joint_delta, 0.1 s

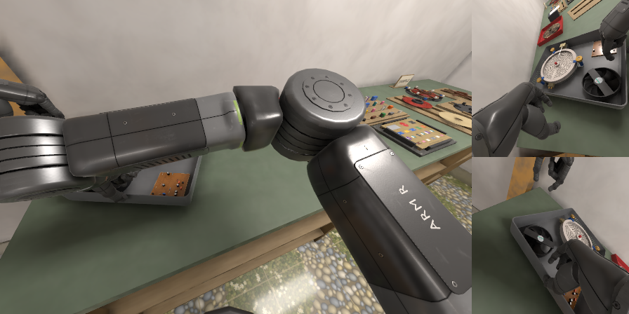R joints 126 -8 -92 91 71 -84 89, 478 182 66, -1 0 -100, 98 22 -1, 13, tips 13 30 123, 15 72 126, 7 44 74, -10 40 66, -22 39 59. L joints 124 52 -90 58 120 -82 -49, 640 365 131, 0 0 -100, -54 84 0, 21, tips 15 -21 125, 15 -72 126, 6 -43 74, -10 -40 66, -22 -39 60. Torso joints 104. Base. Head -12 28. Camera 236 -15 388, 69 -18 -70, -19 -98 6

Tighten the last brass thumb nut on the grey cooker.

R528530536512525483467495t500504499i500500500m500500500r500500499l500500500 L501501500502500500501501t500500500i500500500m500500500r500500499l500500500 B500500500
